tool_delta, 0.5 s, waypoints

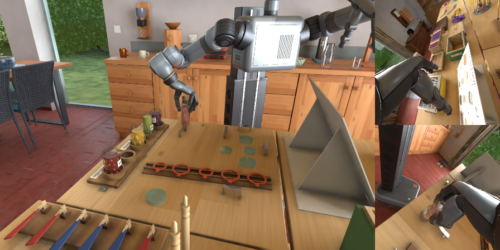R -9 367 988, 0 100 0, 100 0 -1, 32, tips 16 19 124, 26 69 125, 6 68 125, -13 40 59. L 474 74 685, 0 100 0, -25 0 97, 96, tips 17 13 122, 29 -106 123, 6 -107 125, -18 -107 121. Base. Camera 458, 0 41 91, 100 0 0

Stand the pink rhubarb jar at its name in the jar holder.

R475483406500500506485t502521496i499490498m500489496r500501498 L500500500 B500500500
